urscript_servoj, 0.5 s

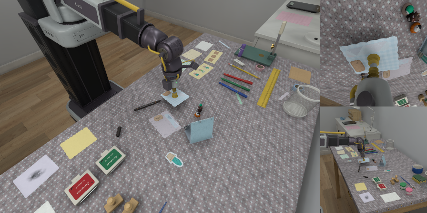R joints 0 82 67 67 0 -72 -77, 693 -2 37, 18 0 -98, 96 -22 18, 0. Torso joints 560. Camera 933 -381 490, -42 50 -76, 77 64 0
servoj([0.0025, 1.4339, 0.067, 0.067, -0.0011, -1.2501, -1.3485])
rq_move(255)
set_torso([0.560])

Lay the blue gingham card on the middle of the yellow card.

servoj([0.0149, 1.4416, 0.060, 0.060, -0.0014, -1.2055, -1.3299])
